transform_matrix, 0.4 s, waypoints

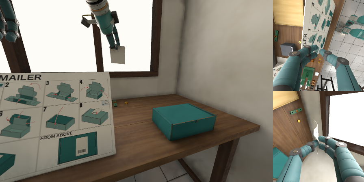R 672 58 384, 84 -16 -52, 53 6 85, 0, tips 0 -8 145, 12 7 146, -12 6 146. L 463 298 361, 3 1 -100, -92 -39 -3, 4, tips 0 11 146, 12 -10 147, -12 -10 146. Base. Head -4 14. Camera 201 -7 281, 97 -7 -24, -7 -100 0
right matrix: 0.110 0.530 0.841 0.672 0.985 0.057 -0.165 0.058 -0.135 0.846 -0.516 0.384; gripper: 0.000; thumb: 0.000 -0.008 0.145; index: 0.012 0.007 0.146; middle: -0.012 0.006 0.146
left matrix: 0.392 -0.919 0.032 0.463 -0.920 -0.392 0.014 0.298 0.000 -0.035 -0.999 0.361; gripper: 0.004; thumb: 0.000 0.011 0.146; index: 0.012 -0.010 0.147; middle: -0.012 -0.010 0.146
base: 0.000 0.000 0.000
head: -0.069 0.245

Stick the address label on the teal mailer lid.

right matrix: 0.110 0.530 0.841 0.672 0.985 0.058 -0.165 0.059 -0.136 0.846 -0.516 0.385; thumb: 0.000 -0.005 0.144; index: 0.012 0.005 0.145; middle: -0.012 0.004 0.145
left matrix: 0.392 -0.919 0.032 0.462 -0.920 -0.392 0.013 0.299 0.000 -0.035 -0.999 0.361; thumb: 0.000 0.012 0.146; middle: -0.012 -0.010 0.147
base: 0.006 -0.069 -0.043
